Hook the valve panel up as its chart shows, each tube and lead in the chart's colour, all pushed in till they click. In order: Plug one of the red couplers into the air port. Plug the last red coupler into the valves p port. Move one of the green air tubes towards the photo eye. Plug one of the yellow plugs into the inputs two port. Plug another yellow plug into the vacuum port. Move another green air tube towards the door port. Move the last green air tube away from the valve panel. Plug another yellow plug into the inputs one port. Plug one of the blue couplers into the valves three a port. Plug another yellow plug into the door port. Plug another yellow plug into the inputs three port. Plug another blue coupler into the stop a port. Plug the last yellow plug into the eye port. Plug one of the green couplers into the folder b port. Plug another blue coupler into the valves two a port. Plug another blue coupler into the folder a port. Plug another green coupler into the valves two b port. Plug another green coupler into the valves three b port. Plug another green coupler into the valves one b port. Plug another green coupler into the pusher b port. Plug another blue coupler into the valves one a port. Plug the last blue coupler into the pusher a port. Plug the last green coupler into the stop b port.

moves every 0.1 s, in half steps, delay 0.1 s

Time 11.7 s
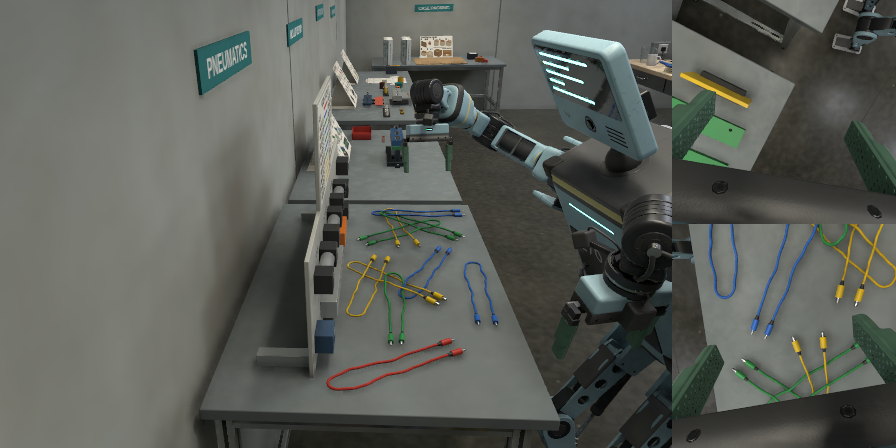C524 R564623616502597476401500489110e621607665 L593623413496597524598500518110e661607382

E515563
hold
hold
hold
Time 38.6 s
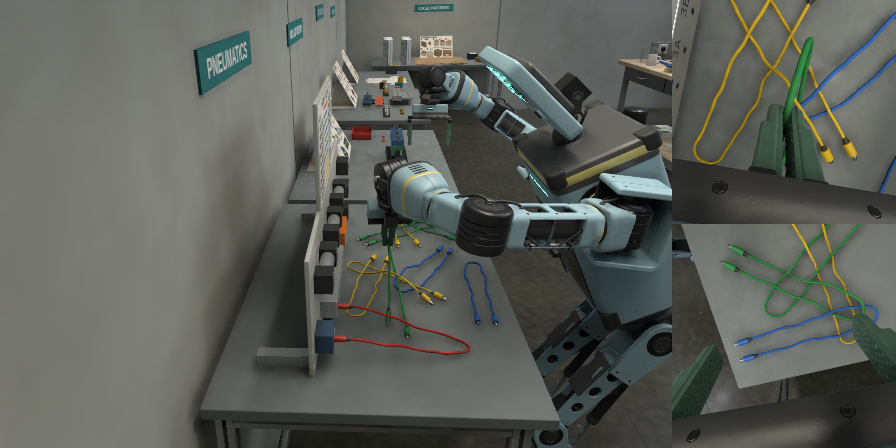C524 R576623684497597476401500510110e641607720 L533653572499597526600500502005e571607490

L510384493e510446507
L510382493e513442511
L512386493e515444513
L512382493e515442519
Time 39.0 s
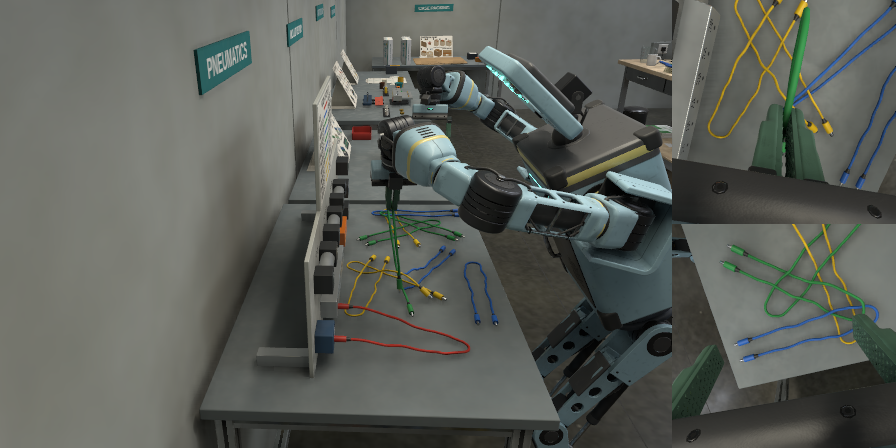C524 R576623684498597476401500510110e641607720 L535628571499597526600500502005e573595492

L510384493e517444523
L510386493e520444527
L510394493e520448531
L510404495e520452533
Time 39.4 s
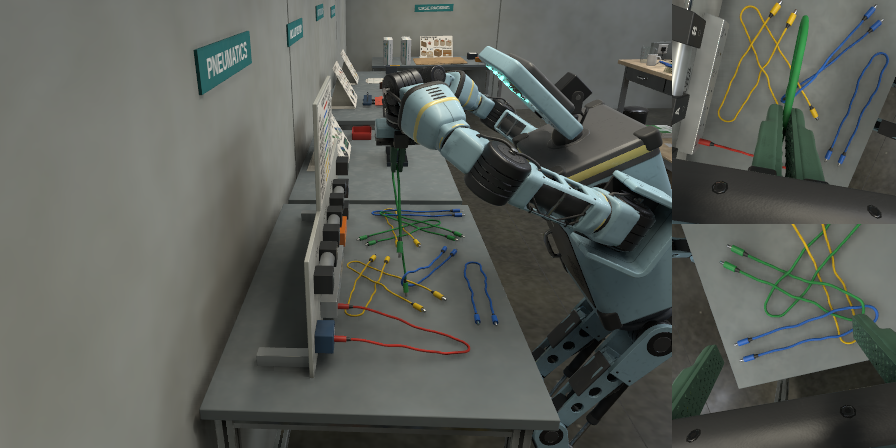C524 R576623684497597476401500510110e641607719 L538602569499597526600500502005e577582497

L506430498
L504460498
L500482498
hold
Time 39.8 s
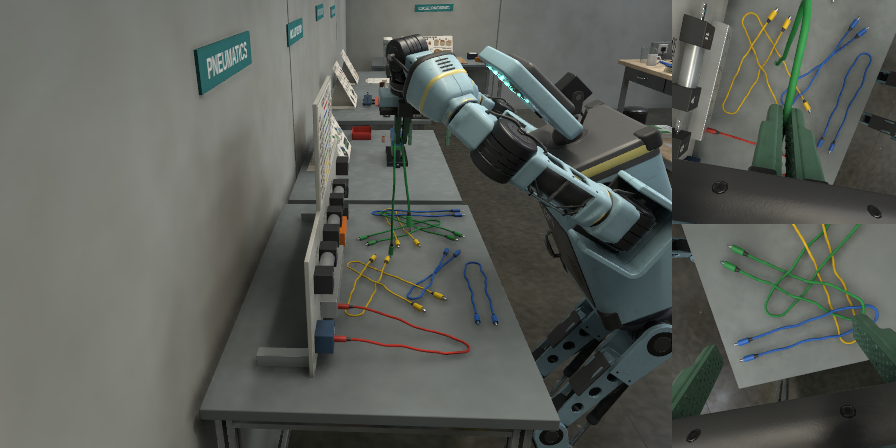C524 R576623684497597476401500510110e641607720 L540586569500597526600500501005e580574503

hold
hold
hold
hold
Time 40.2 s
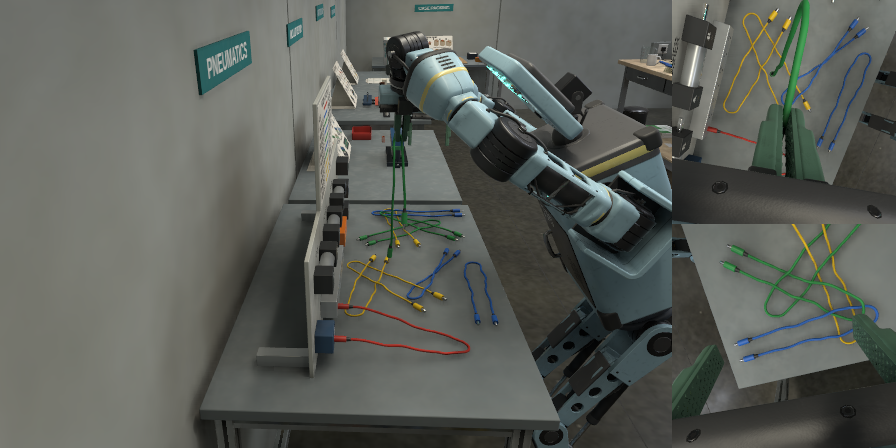C524 R576623684497597476401500510110e641607719 L539586569499597526600500501005e580574503

hold
hold
hold
hold
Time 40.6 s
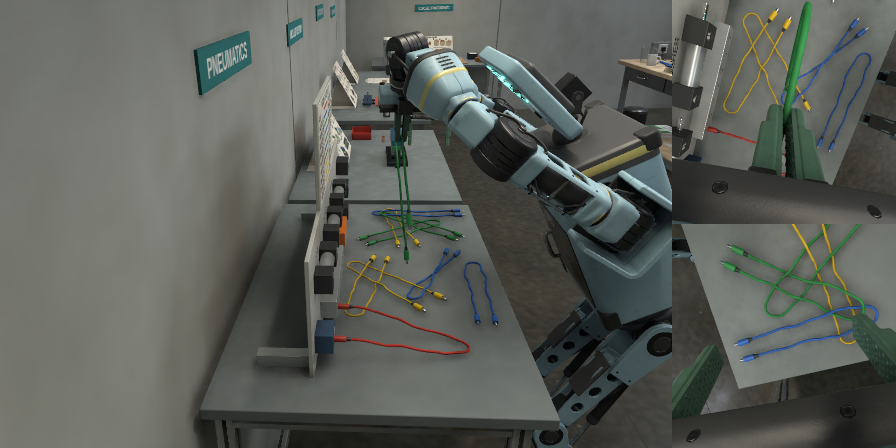C524 R576623684497597476401500510110e641607720 L539586569499597526600500501005e580574503

hold
hold
hold
hold
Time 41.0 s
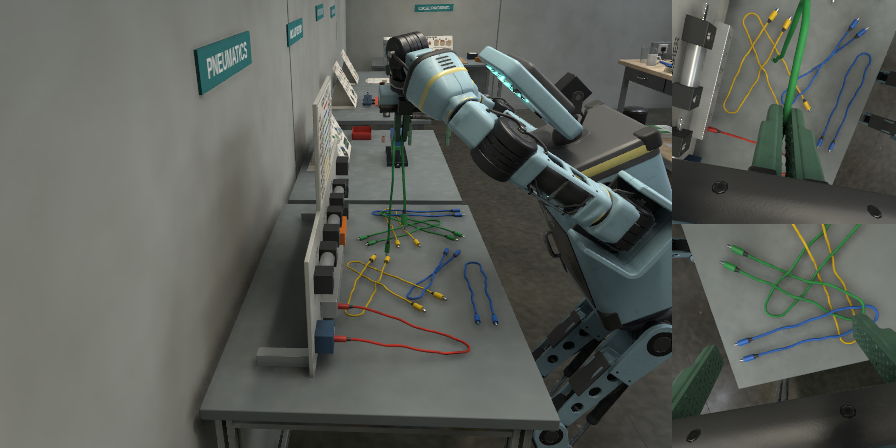C524 R576623684497597476401500510110e641607720 L539586569499597526600500501005e580574503

hold
hold
hold
hold
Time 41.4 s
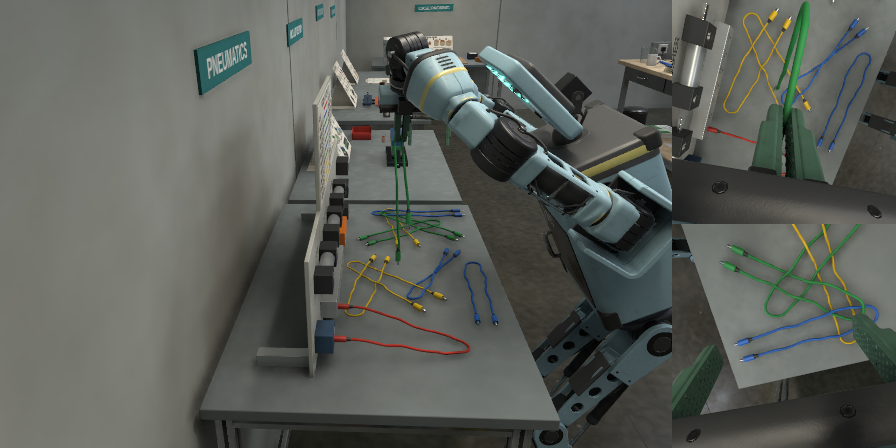C524 R576623684497597476401500510110e641607720 L539586569499597526600500502005e580574503

hold
hold
hold
hold
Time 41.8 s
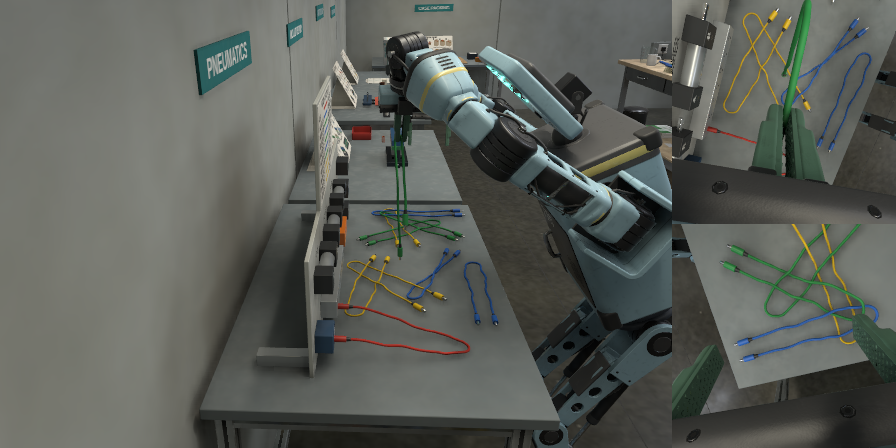C524 R576623684497597476401500510110e641607720 L539586569499597526600500502005e580574503

hold
hold
hold
hold
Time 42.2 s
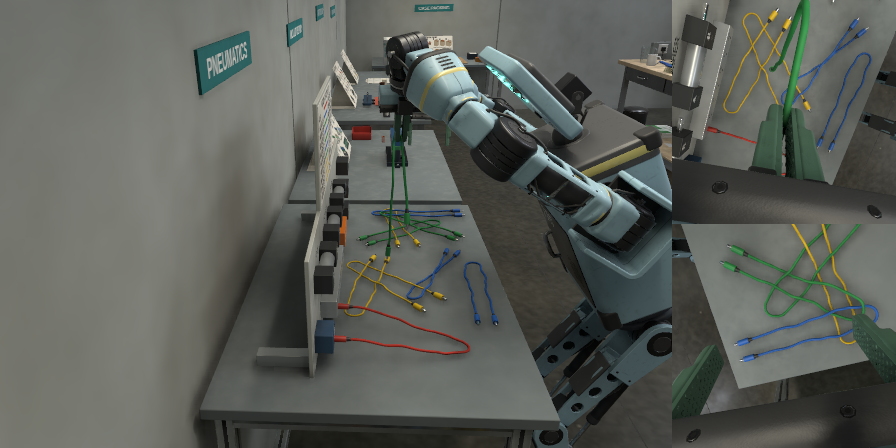C524 R576623684497597476401500510110e641607720 L539586569499597526600500502005e580574503

hold
hold
hold
hold
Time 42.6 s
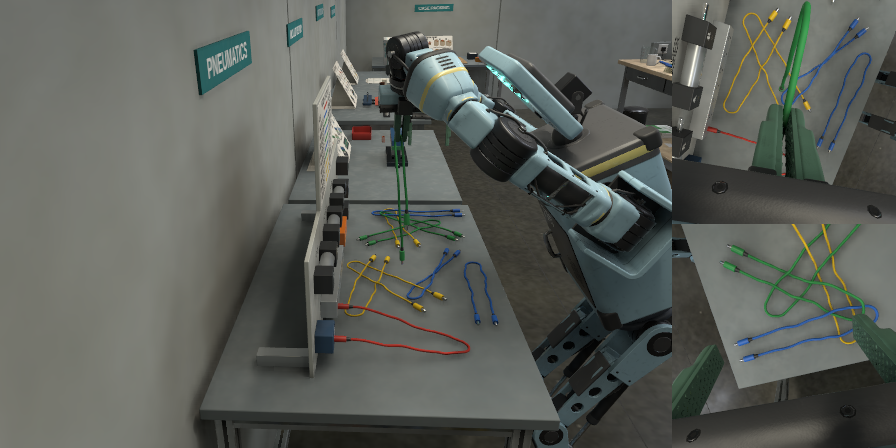C524 R576623684497597476401500510110e641607720 L539586569499597526600500502005e580574503

hold
hold
hold
hold
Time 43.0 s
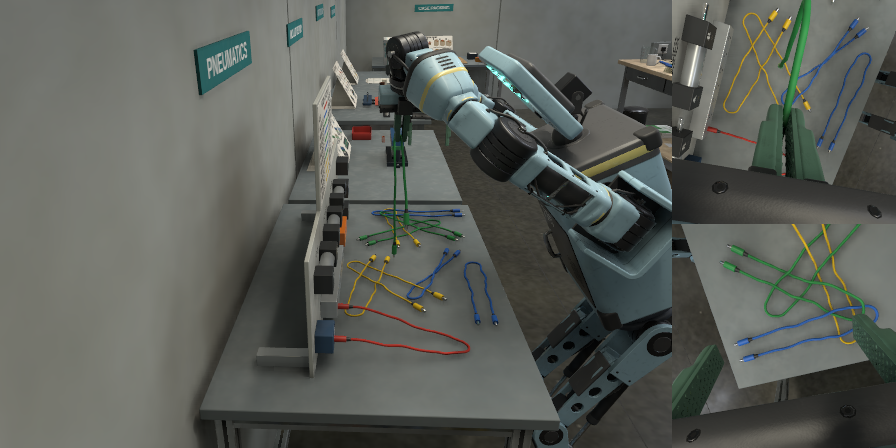C524 R576623684497597476401500510110e641607720 L539586569499597526600500502005e580574503

hold
hold
hold
hold
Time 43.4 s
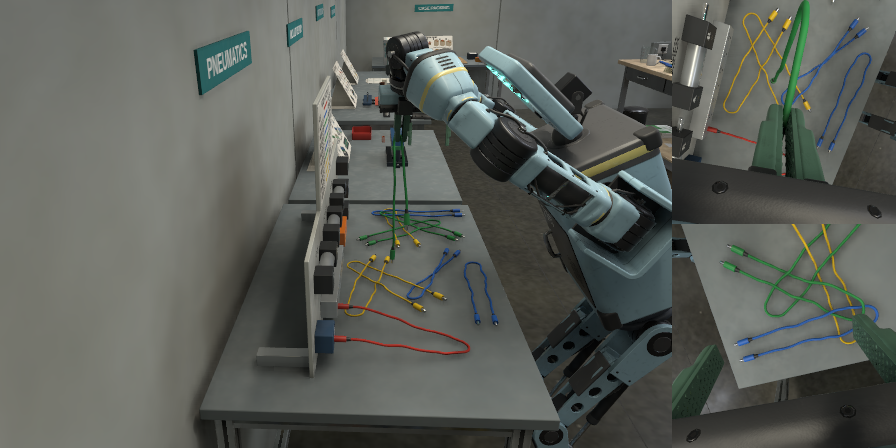C524 R576623684497597476401500510110e641607720 L539586569499597526600500502005e580574503

hold
L505500486500494500500
L510500467500484500500
L518498437502472500500
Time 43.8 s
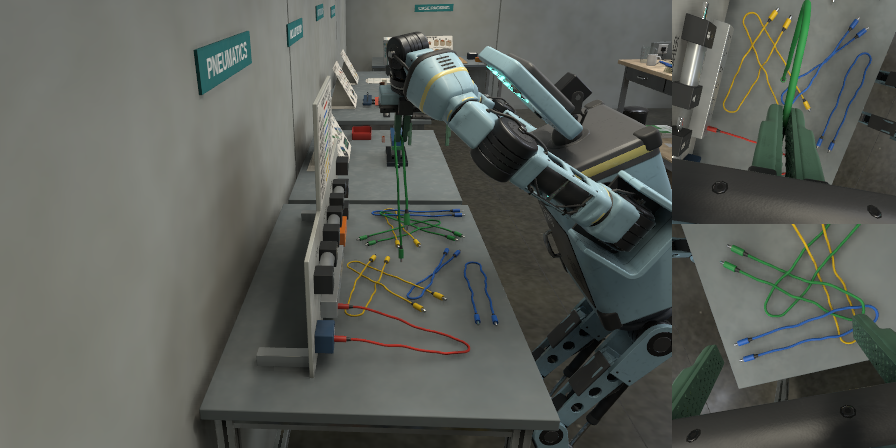C524 R576623684497597476401500510110e641607720 L540586568499597525600500503005e580574502

L525498412502460498500e529500406
L532496394500452498500e540502395
L535496388500448498500e548504397
L535498386500448498500e552508403
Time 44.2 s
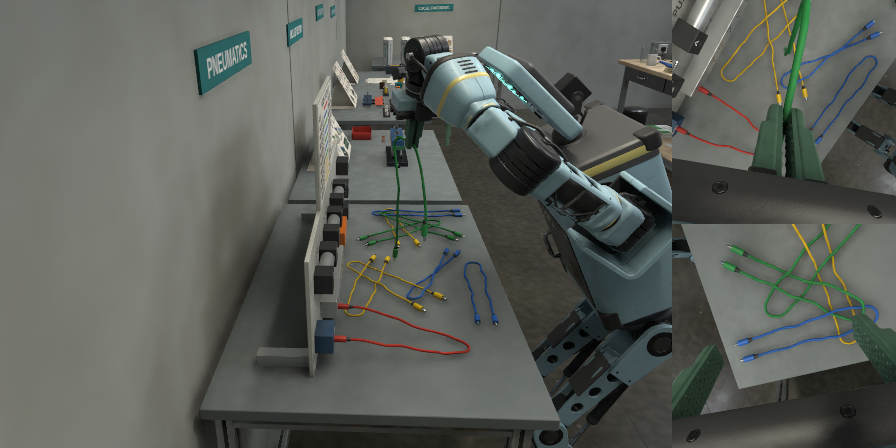C524 R576623684497597476401500510110e641607719 L545586550492597525595500531005e586575483

L533498384500448498500e555512411
L533498384500446498500e557514418
L533498386500446498500e558516428
L533500386498448498500e558520434
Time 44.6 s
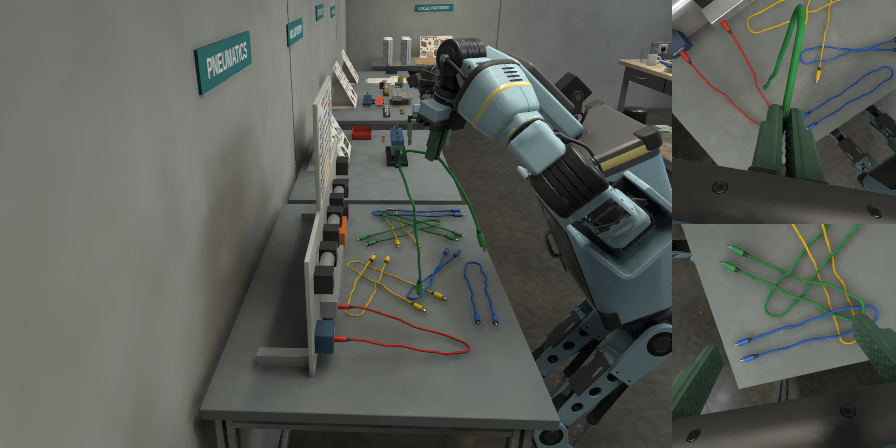C524 R576623684497597476401500510110e641607720 L552585525483596520575500566005e598577462

L531504386498448498500e557524441
L526516390500452500500e553532445
L518532393500454500500e551542447
L510548395498458498500e549548451
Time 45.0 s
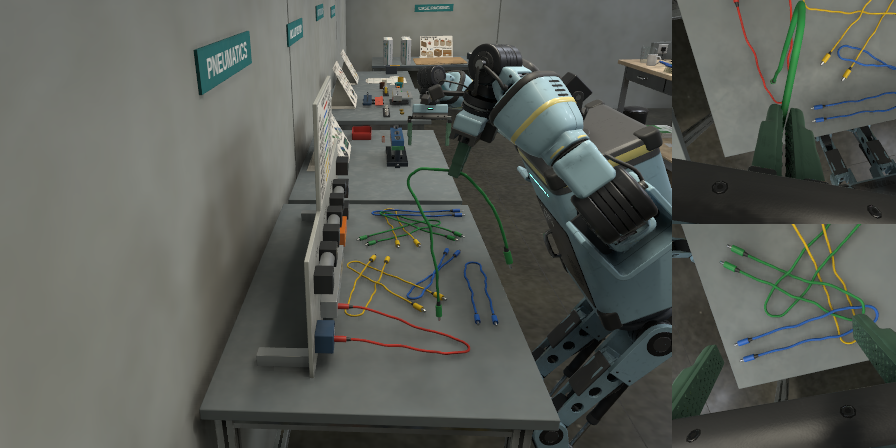C524 R576623684497597476401500510110e641607720 L558587500476596512544500590005e611583448

L506560399498462498500
L502566404500464500500
L501570408500466500500
L500580426500472500500
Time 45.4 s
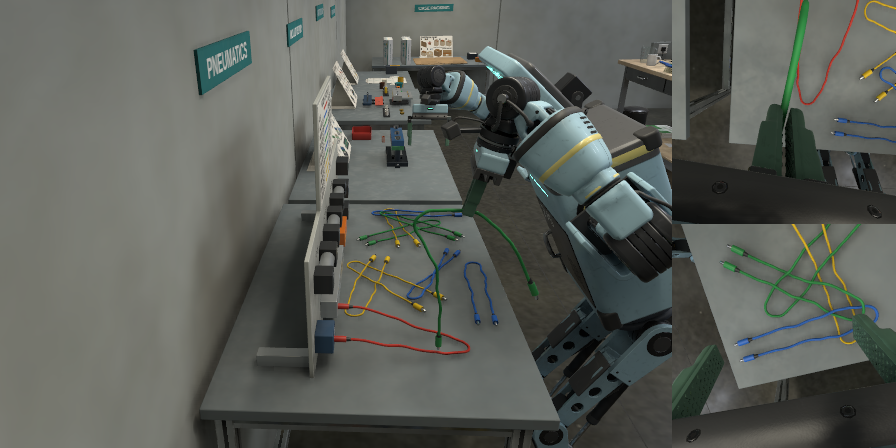C524 R576623684497597476401500510110e641607720 L560599478474597504515500599005e621595438

L497592448498478500500
L492604472
L489612491500496498500
L488618499
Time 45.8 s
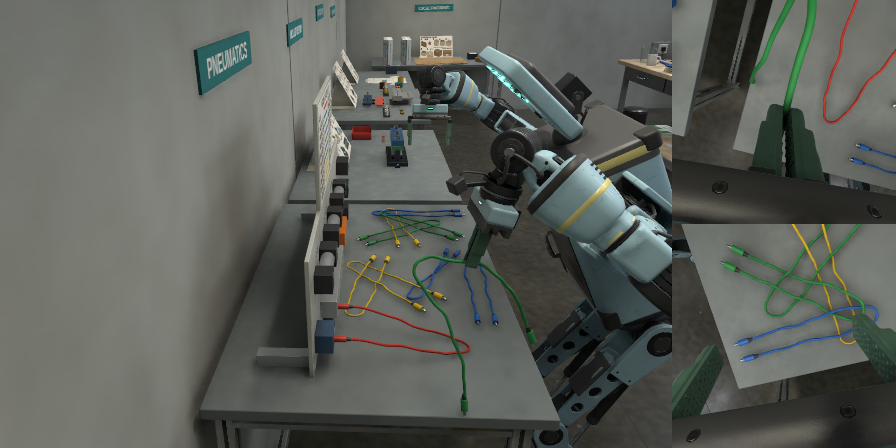C524 R576623684497597476401500510110e641607720 L559619466474596499499500600005e630607433

L488618501
L484616503
L480614503
L468612502
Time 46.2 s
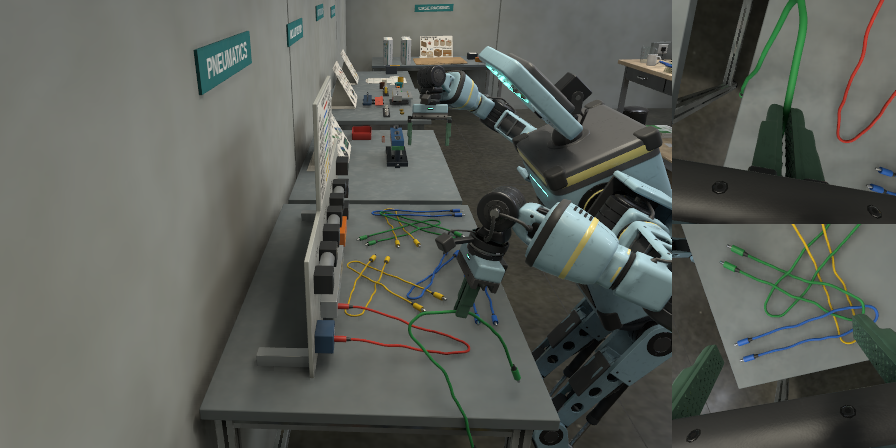C524 R576623684497597476401500510110e641607720 L556645466475597500498500600005e635615431

L456608503500500502500
L446606503
L444602503
L446596503e449500513
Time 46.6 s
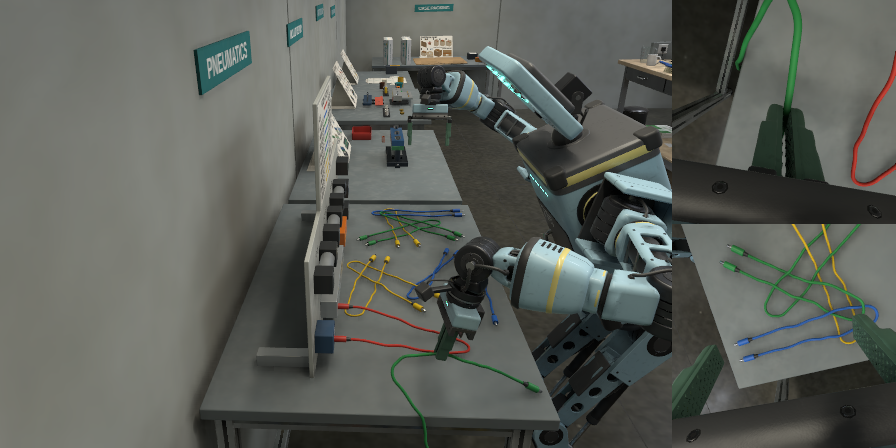C524 R576623684497597476401500510110e641607719 L545672466475597500498500600005e627617433

L450586503e449502517
L462562502e459502514
L478540501500500500515
L490514501
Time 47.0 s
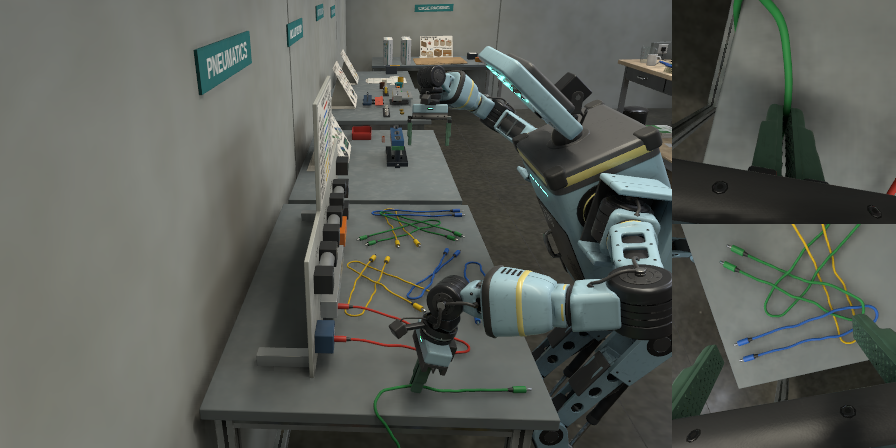C524 R576623684497597476401500510110e641607719 L536688467475597500498500600005e619617435

hold
L500500500
L500498500
L500490500
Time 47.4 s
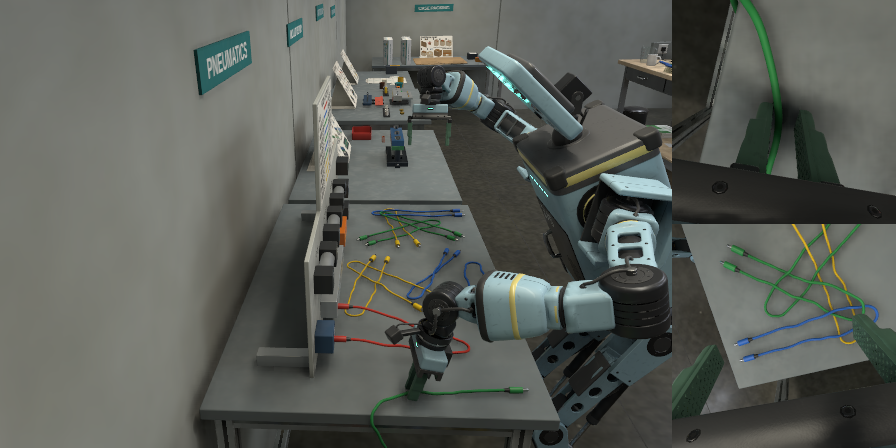C524 R576623684497597476401500510110e641607719 L535690467474597500498500600020e618618436

L500478500
L500462500
L500452500
L500466500
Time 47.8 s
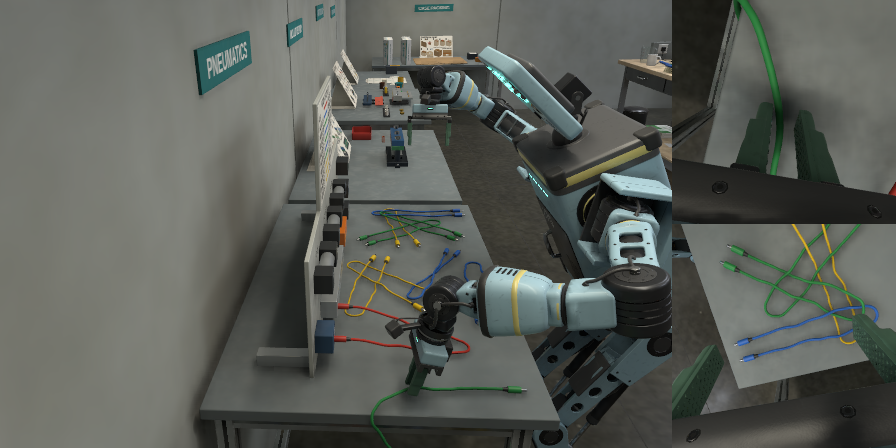C524 R576623684497597476401500510110e641607719 L535683467474597500498500600020e619616435

L500488500
hold
hold
hold
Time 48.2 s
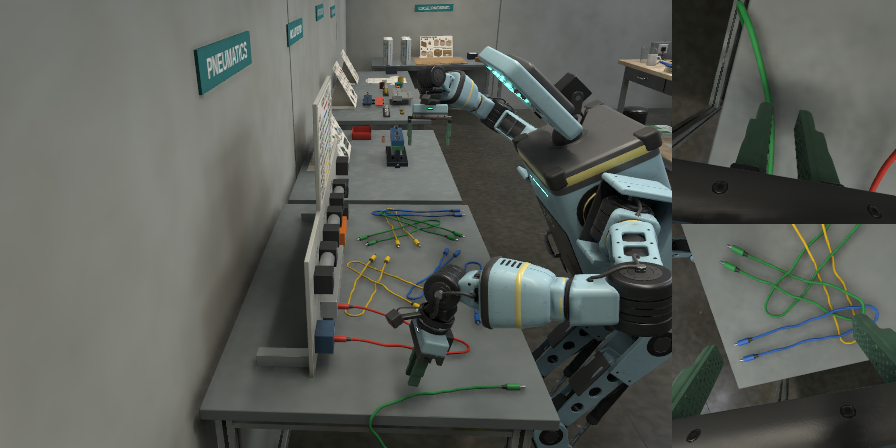C524 R576623684497597476401500510110e641607719 L535681467474597500498500600020e619616435

hold
hold
hold
hold
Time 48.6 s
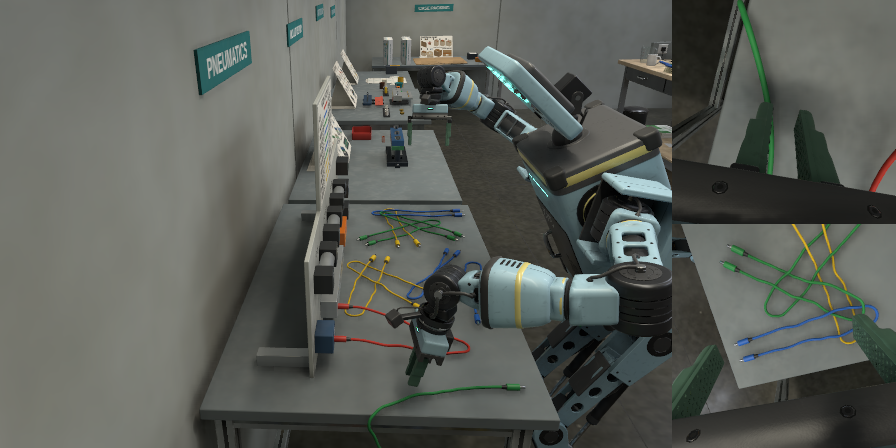C524 R576623684497597476401500510110e641607719 L535681467474597500498500600020e619616435

hold
hold
hold
hold
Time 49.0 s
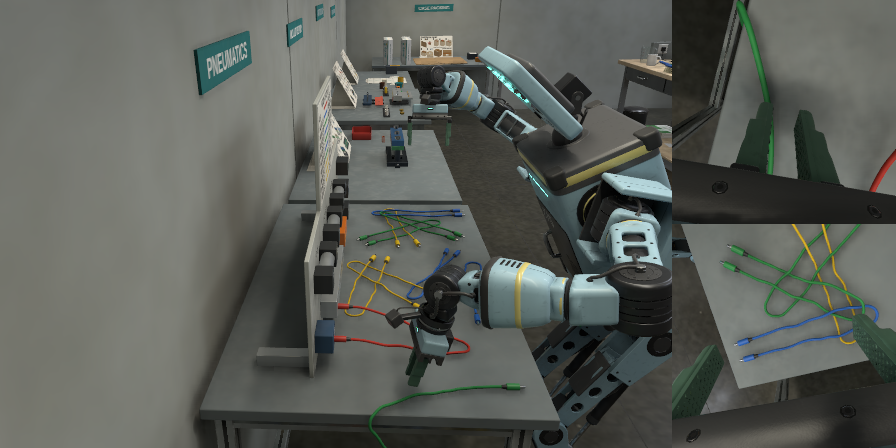C524 R576623684497597476401500510110e641607719 L535681467474597500498500600020e619616435

hold
hold
hold
hold
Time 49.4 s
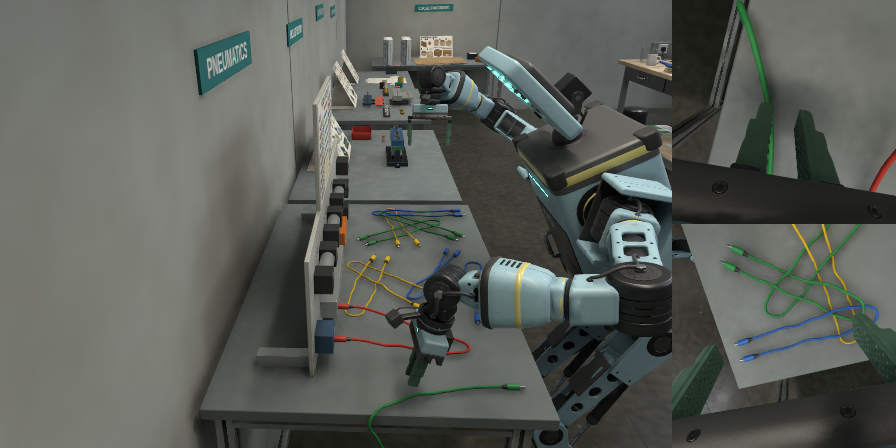C524 R576623684497597476401500510110e641607719 L535681467474597500498500600020e619616435

hold
hold
hold
hold
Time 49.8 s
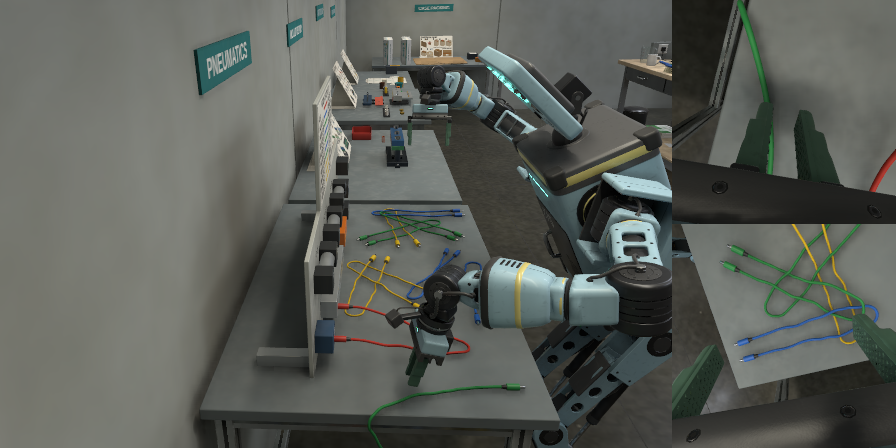C524 R576623684497597476401500510110e641607719 L535681467474597500498500600020e619616435

hold
hold
hold
hold
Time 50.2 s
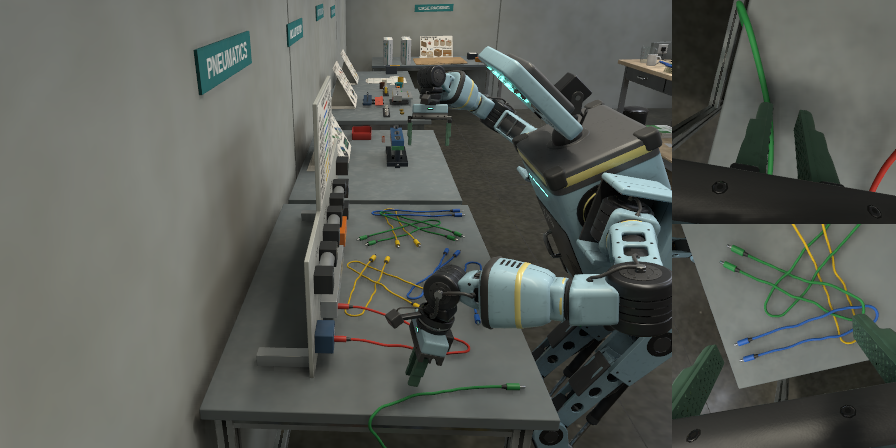C524 R576623684497597476401500510110e641607719 L535681467474597500498500600020e619616435

hold
hold
hold
hold
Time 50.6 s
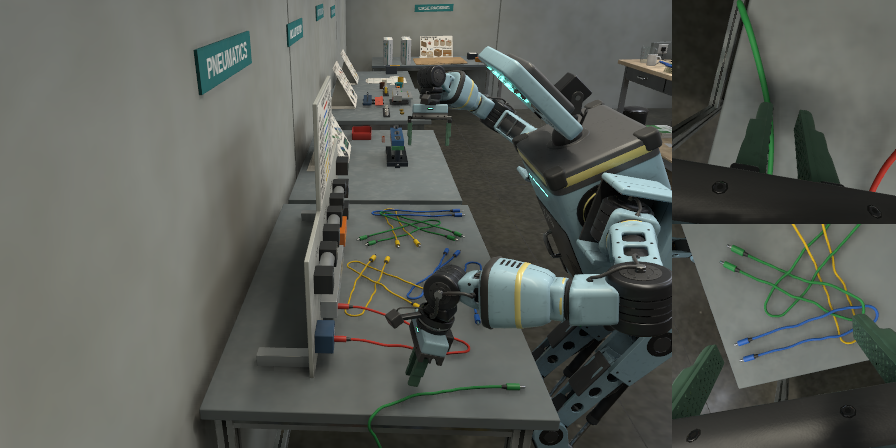C524 R576623684497597476401500510110e641607719 L535681467474597500498500600020e619616435

hold
hold
hold
hold
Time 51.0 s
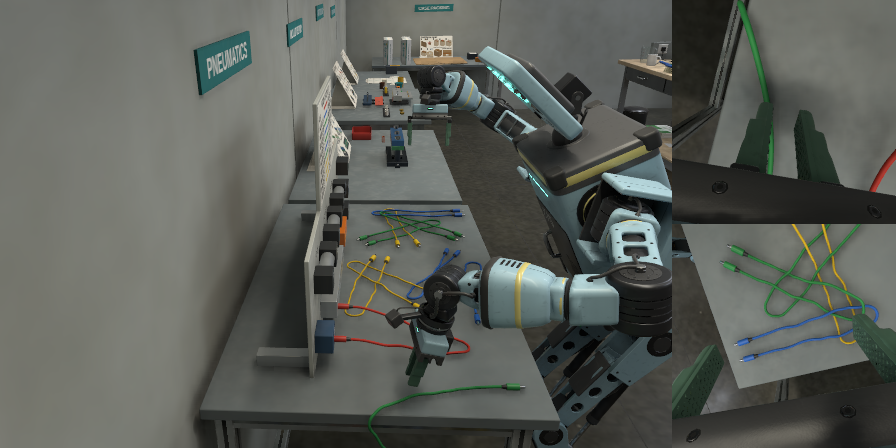C524 R576623684497597476401500510110e641607719 L535681467474597500498500600020e619616435

hold
hold
hold
hold
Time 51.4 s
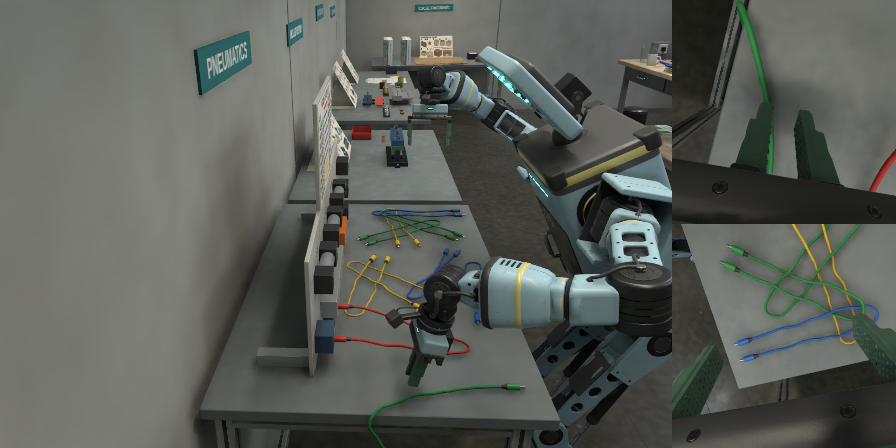C524 R576623684497597476401500510110e641607719 L535681467474597500498500600020e619616435

hold
hold
hold
hold
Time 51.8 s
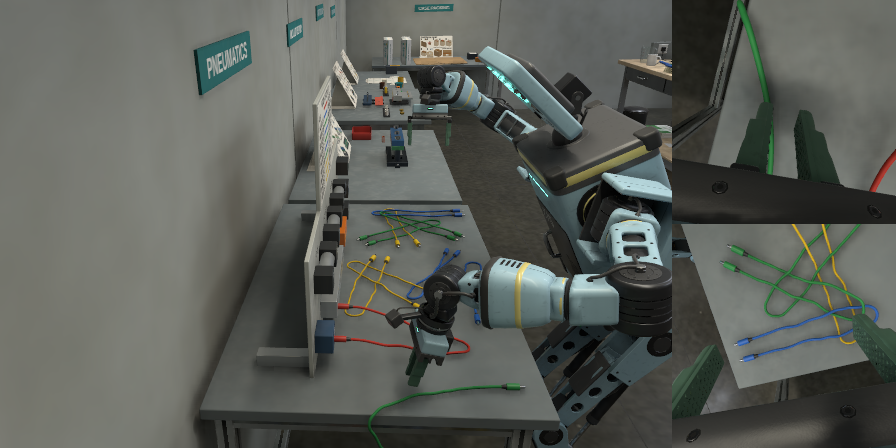C524 R576623684497597476401500510110e641607719 L535681467474597500498500600020e619616435

hold
hold
hold
hold
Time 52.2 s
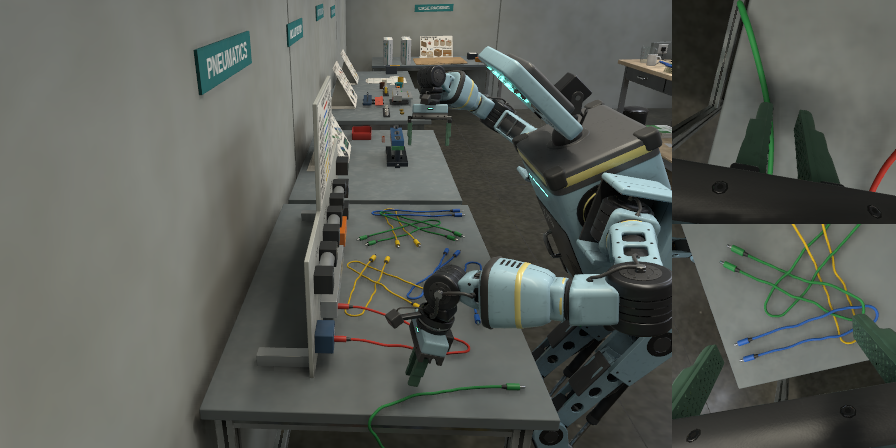C524 R576623684497597476401500510110e641607719 L535681467474597500498500600020e619616435

hold
hold
hold
L502502496500488500500
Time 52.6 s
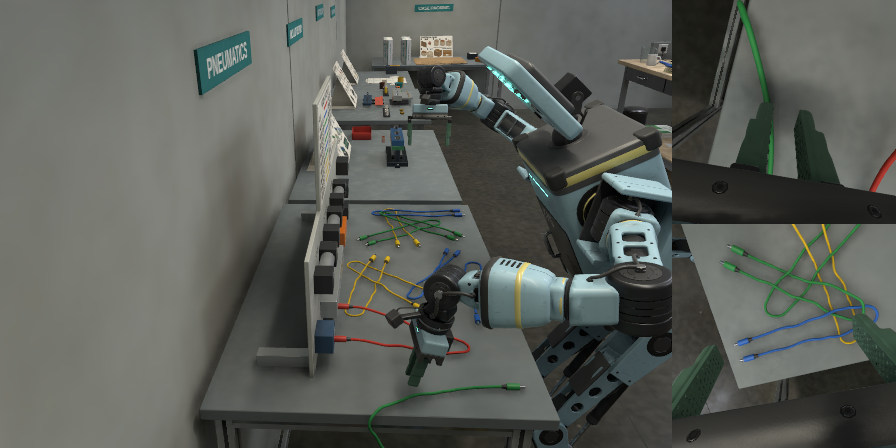C524 R576623684497597476401500510110e641607719 L535681467474597500498500600020e619616435

L506508492500476500500
L507518488500466500500
L509528487500462500500
L506532492500474500500
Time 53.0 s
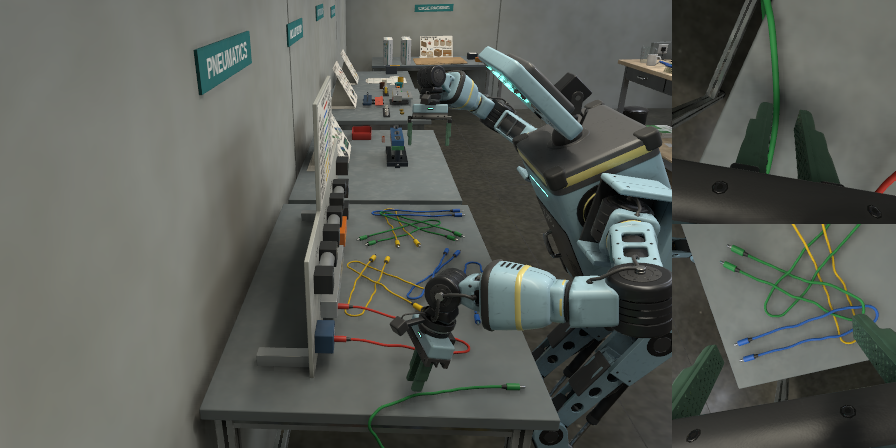C524 R576623684497597476401500510110e641607719 L536683465475597495479500598020e619617435

L502532496
L500526498
L500516500500500500480
L500508502
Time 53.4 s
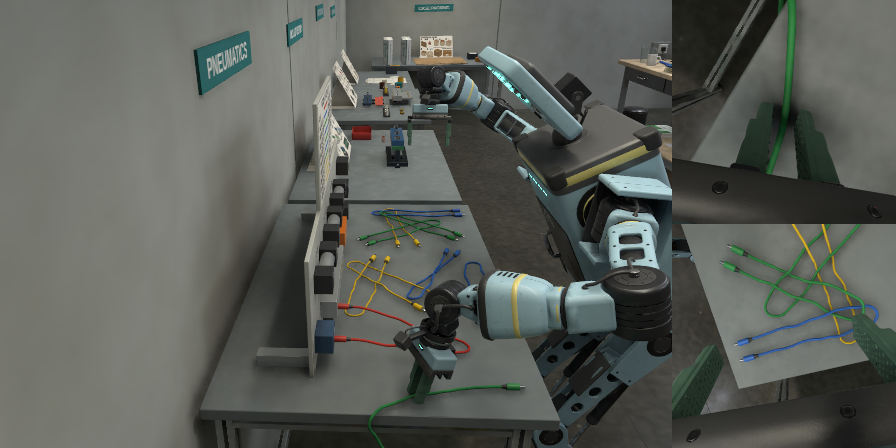C524 R576623684497597476401500510110e641607719 L537689464475597493471500596020e619618436

hold
hold
hold
hold
hold
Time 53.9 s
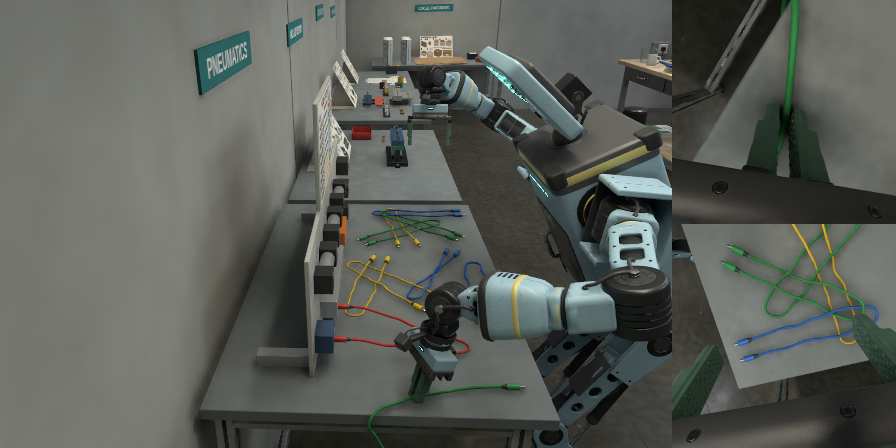C524 R576623684497597476401500510110e641607719 L537690463475597492471500596005e619618435

hold
hold
hold
hold
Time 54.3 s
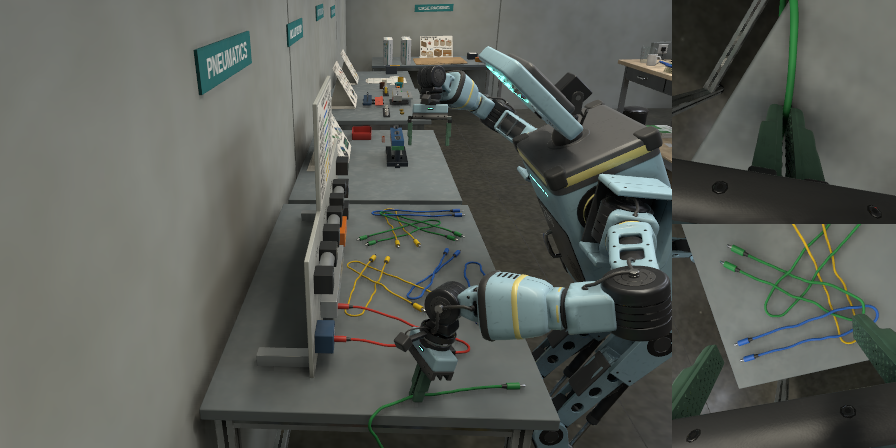C524 R576623684497597476401500510110e641607719 L537690464475597492471500596005e618618436

hold
L498492502
L496478498
L493452488
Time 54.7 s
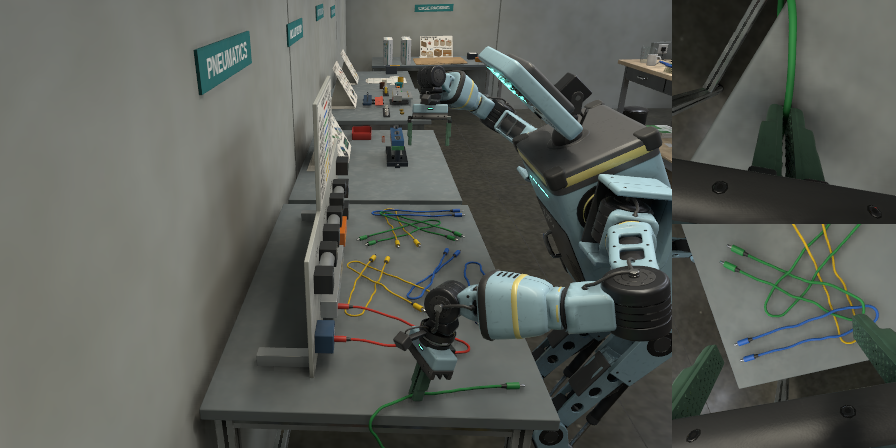C524 R576623684497597476401500510110e641607720 L537689464475597493471500596005e618618436

L493432482e510480495
L493418478
L491412479
L491410483
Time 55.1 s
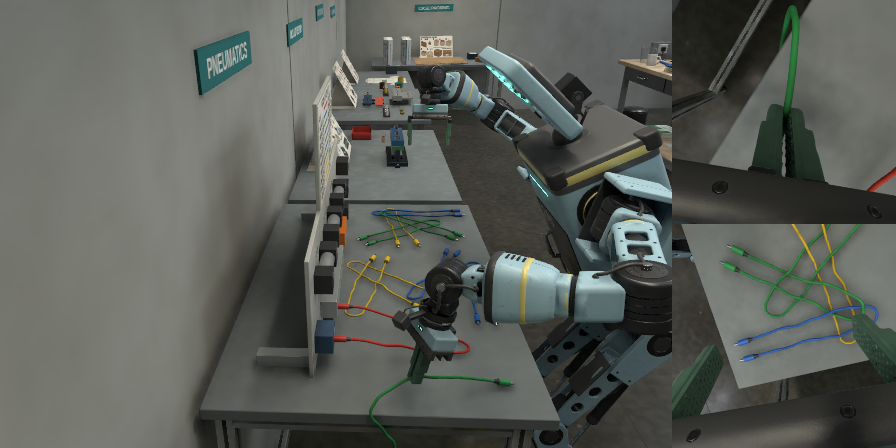C524 R576623684497597476401500510110e641607719 L535673460475597493471499596005e620615435

L493410486
L495410490
L498408494
L498408498e492474506
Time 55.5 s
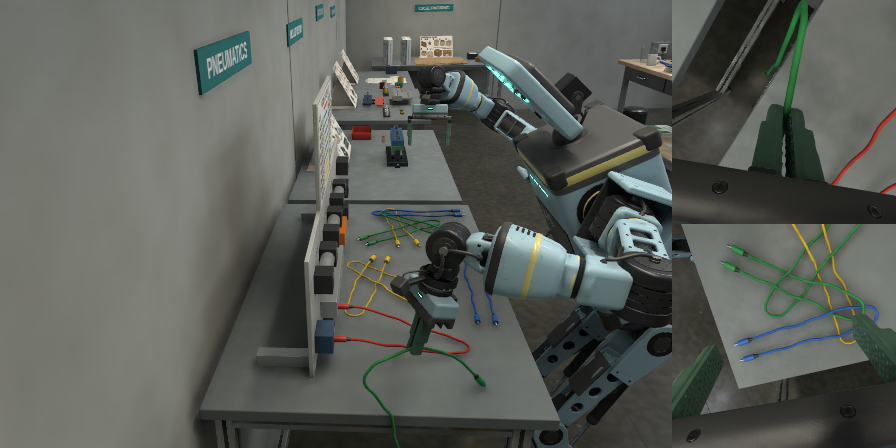C524 R576623684497597476401500510110e641607719 L534653457475597493471499596005e620612435

L498408498e490468509
L500408498
L500410498
L498408498
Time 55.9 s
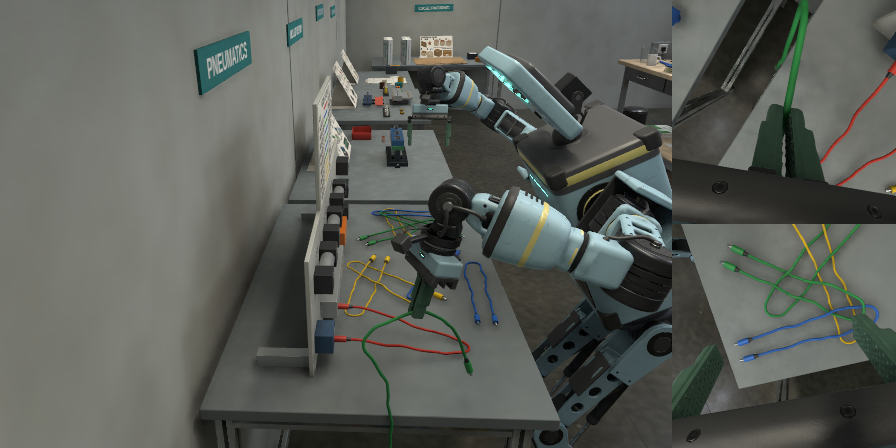C524 R576623684497597476401500510110e641607720 L534633457475597493471499596005e618606437

L500408498
L500408500
L502410504e483458521
L505410510e481452525
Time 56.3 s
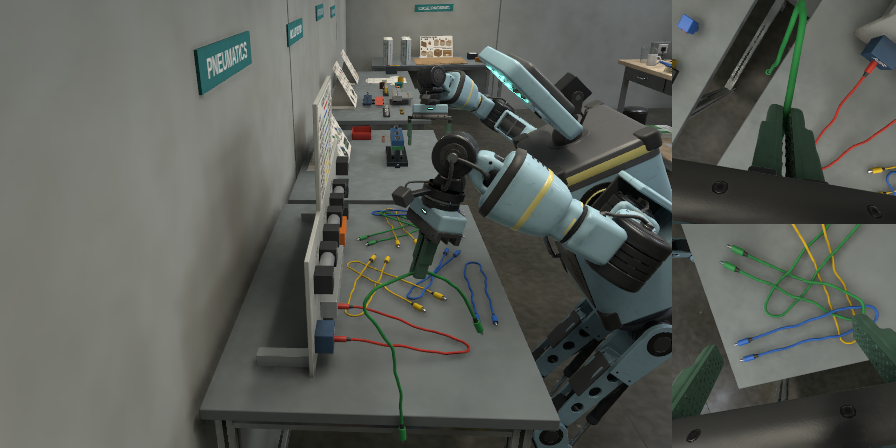C524 R576623684497597476401500510110e641607719 L534613457475597493471499596005e613599441

L507410516e484454527
L509412521e484454529
L511412523e486450531
L511418523e496442532
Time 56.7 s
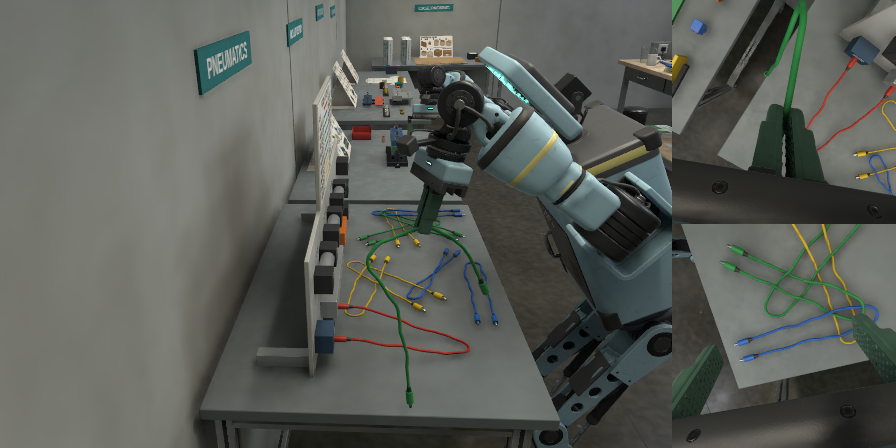C524 R576623684497597476401500510110e641607719 L536593461475597493471500596005e610588446

L509428521e506438534
L507448516e508452528
L505466510e505470518
L502484502e502486508
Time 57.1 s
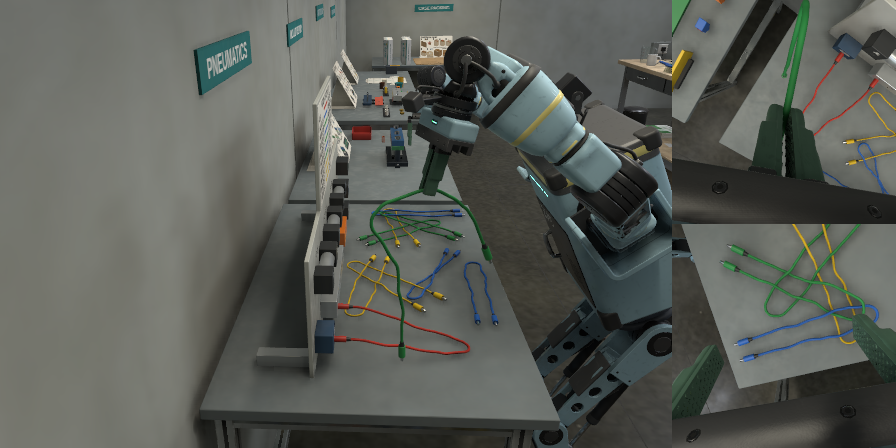C524 R576623684497597476401500510110e641607719 L538579465475597493471500596005e610576453

L500496500
hold
hold
hold
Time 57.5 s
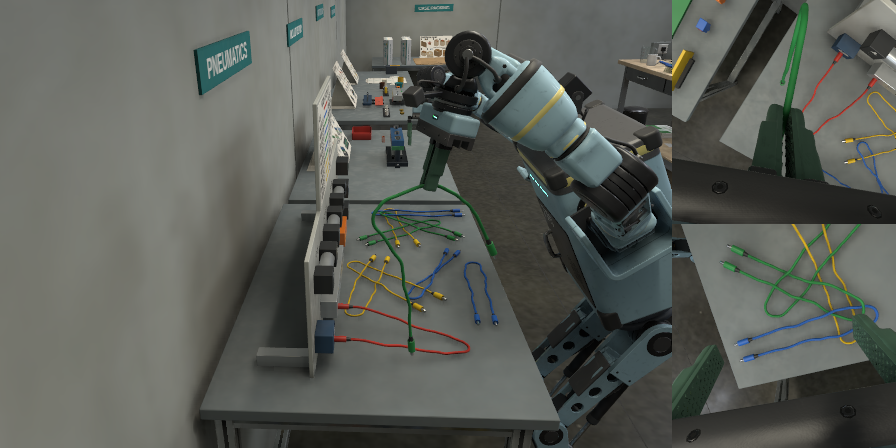C524 R576623684497597476401500510110e641607719 L538578465475597493471500596005e610574454

hold
hold
hold
hold
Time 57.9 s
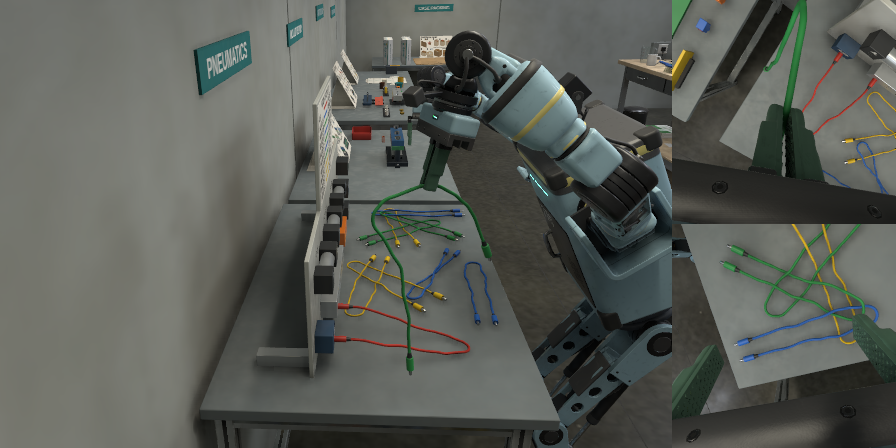C524 R576623684497597476401500510110e641607720 L538578465475597493471500596005e610575454

hold
hold
hold
hold
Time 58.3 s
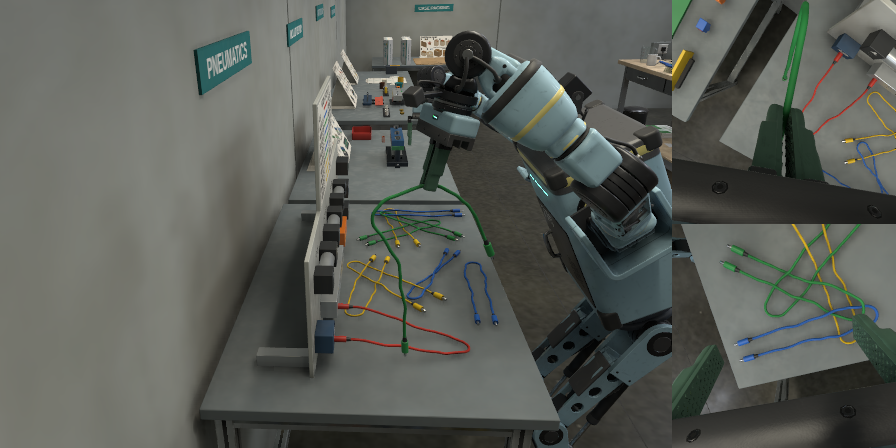C524 R576623684497597476401500510110e641607720 L538578465475597493471500596005e610575454

hold
hold
hold
hold
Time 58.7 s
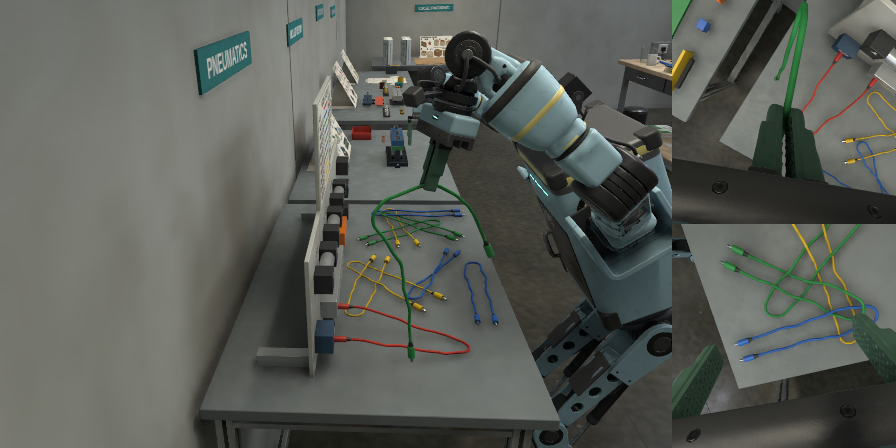C524 R576623684497597476401500510110e641607720 L538578465475597493471500596005e610575454

hold
hold
hold
hold
